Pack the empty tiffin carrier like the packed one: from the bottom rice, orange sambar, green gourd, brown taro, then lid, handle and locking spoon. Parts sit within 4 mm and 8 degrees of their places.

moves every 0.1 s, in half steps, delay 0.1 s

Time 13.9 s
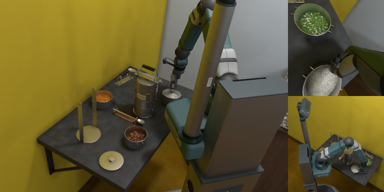C537 R559728574488580441516560578003t515536623i521553625m504555624e575592536

R489424497500496500500
R480406493497494499500
R472392491495492498500
R467386491495490498500
R466382489497488499500
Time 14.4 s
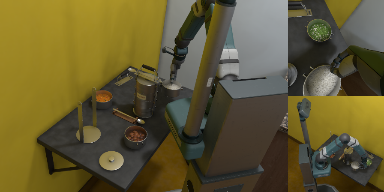C537 R555706572491579440512561578003t515536623i521553625m504555624e575579522

R466382489497488499500
R466384489495490498500
R465384490495490498500
R463384487495488498500
R458388482496486498500
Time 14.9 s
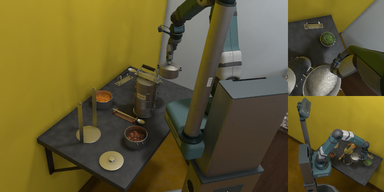C537 R546676570497578438505562578003t515536623i521553625m504555624e575569507

R446398473497482499500
R433410462497476499500
R420428449497470499500
R412448437497466499500
R406468431500462500500
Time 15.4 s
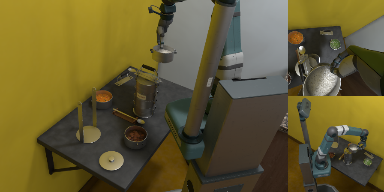C537 R529653560511577438489563577003t515536623i521553625m504555624e573566497

R402484429500460500500
R403496426501460502500
R402506425501460502500
R404516424501462502500
R404520424501462502500
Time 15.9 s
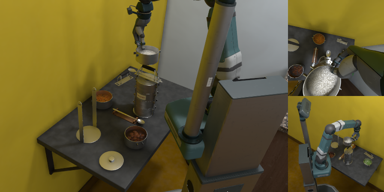C537 R505650541531578446462562568003t515536623i521553625m504555624e564567493

R404522424502462503500t501507498i499493497
R406522423502464503500
R406524423502466503500
R404524424501466502500
R403522422501468502500
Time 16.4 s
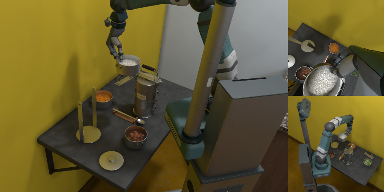C537 R478656520546580461439560551003t515536623i521553625m504555624e550572490

R405522421501468502500
R406522423501470502500
R408522423500472500500
R418518432500476500500
R427516440500480500500
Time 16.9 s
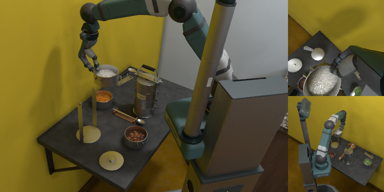C537 R457661503554580474428560535003t515536623i521553624m504555624e533583486

R448510456500486500500
R465508471499492498500
R483504487500496500500
R495500496
hold
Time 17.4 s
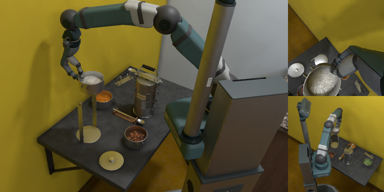C537 R446663494556580479425560528003t515535623i521553624m504555624e526589483

R501498502499500498500
R500500500
hold
hold
hold
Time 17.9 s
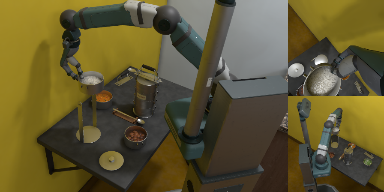C537 R446663494556580479425560528003t515535623i521553624m504555624e526589483

hold
R490506490499502503500
R480518481500506504500
R481528483500506504500
R489534493
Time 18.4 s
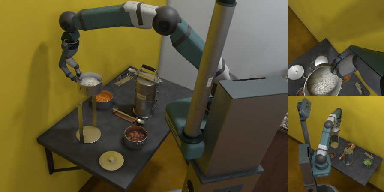C537 R444666492554581478425558530003t515535623i521553624m504555624e525591482

R497538499
R500540500500500500500
R500540500
R502538499
R502540499
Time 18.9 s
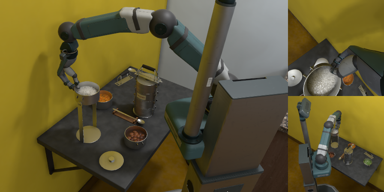C537 R442676491553582478424558531003t515535623i521552624m504555624e523593483

R500544500
R500558500
R503574501
R503586501
R500592500
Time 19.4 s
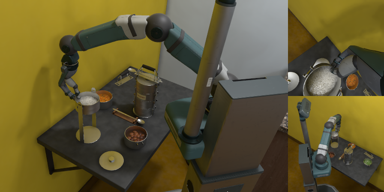C537 R443691491553582478424558531002t515536623i521552624m504554624e519599483

R500594500
R500594500
R500590500
R500584500
R500566500
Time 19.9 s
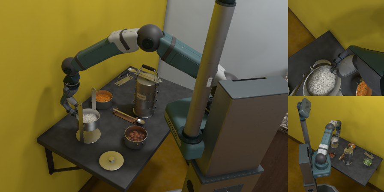C537 R442716491553582478424558531003t515536623i521552624m504554624e512611484

R503546501
R501528502
R500520500
R500510500
hold
